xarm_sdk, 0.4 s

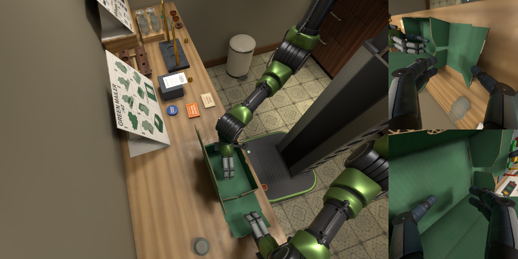R 473 99 823, 13 62 -77, 14 76 63, 61, tips 0 -41 145, 12 38 146, -12 37 146. L 459 315 871, 5 -68 -73, -5 73 -69, 63, tips 0 43 145, 12 -38 147, -12 -38 147. Base. Camera 629 297 1619, -9 -47 -88, -97 25 -4
right.set_servo_cartesian([472.7, 98.5, 823.4, 140.7, 0.6, 169.3])
right.set_gripper_position(412)
right.move_thumb(0.0, -40.8, 145.2)
right.move_index(11.5, 37.6, 146.4)
right.move_middle(-11.5, 37.4, 146.3)
left.set_servo_cartesian([458.6, 315.3, 871.1, -136.7, 0.1, -175.8])
left.set_gripper_position(426)
left.move_thumb(0.0, 42.7, 145.1)
left.move_index(11.5, -37.7, 146.8)
left.move_middle(-11.5, -37.7, 146.8)
base.move(0.0, 0.0, 0.0)

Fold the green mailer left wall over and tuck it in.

right.set_servo_cartesian([469.6, 96.5, 811.2, 140.1, 0.3, 169.4])
right.set_gripper_position(576)
right.move_thumb(0.0, -65.2, 144.2)
right.move_index(11.5, 37.8, 146.2)
right.move_middle(-11.5, 37.7, 146.3)
left.set_servo_cartesian([457.2, 325.6, 873.3, -133.8, 0.0, -175.9])
left.set_gripper_position(344)
left.move_thumb(0.0, 30.7, 145.4)
left.move_index(11.5, -38.0, 146.8)
left.move_middle(-11.5, -38.0, 146.8)
base.move(0.0, -0.1, 0.0)
